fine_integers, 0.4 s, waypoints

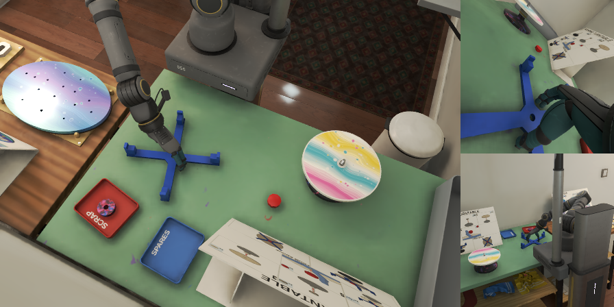R 414 55 12, 0 0 -100, 42 91 0, 66, tips 13 0 105, 18 79 105, 4 79 105. Base. Camera 759 361 851, -44 -18 -88, -42 91 3
41423,5525,1179,-6677,-30691,-18,6616,1283,-15,10453,1765,7858,10547,353,7864,10492,0,0,0

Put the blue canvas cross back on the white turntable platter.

41388,5524,1025,-6678,-30696,-18,5815,1281,477,10453,1765,7458,10547,344,7237,10570,16,-44,-3
